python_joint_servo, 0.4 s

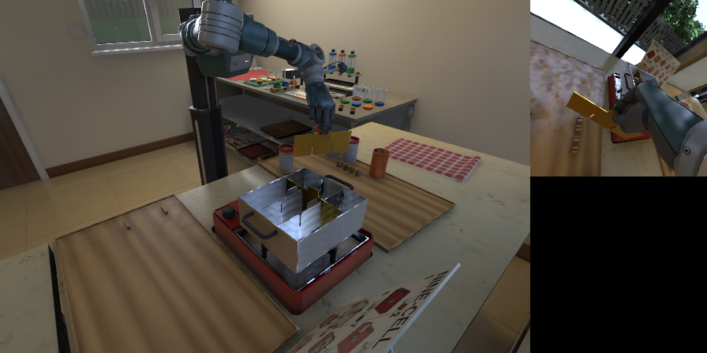R joints 100 37 -112 113 57 -94 123, 538 -148 967, 3 -6 -100, 70 -71 6, 0, tips 15 43 123, 23 53 125, 6 53 125, -10 43 56, -22 42 51. Torso joints 713. Base. Camera 831 -928 1277, -47 72 -50, 84 54 -2
arm.servo_j([1.745, 0.652, -1.961, 1.964, 0.987, -1.647, 2.146])
arm.gripper.move(0.000)
arm.move_thumb(0.015, 0.043, 0.123)
arm.move_index(0.023, 0.053, 0.125)
arm.move_middle(0.006, 0.053, 0.125)
arm.move_ring(-0.010, 0.043, 0.056)
arm.move_little(-0.022, 0.042, 0.051)
torso.move(0.713)
base.move(0.000, 0.000, 0.000)

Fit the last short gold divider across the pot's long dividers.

arm.servo_j([1.814, 0.771, -1.940, 1.859, 1.076, -1.753, 2.139])
arm.move_thumb(0.023, 0.088, 0.089)
arm.move_index(0.017, 0.026, 0.109)
arm.move_middle(0.004, 0.028, 0.108)
arm.move_little(-0.021, 0.042, 0.051)
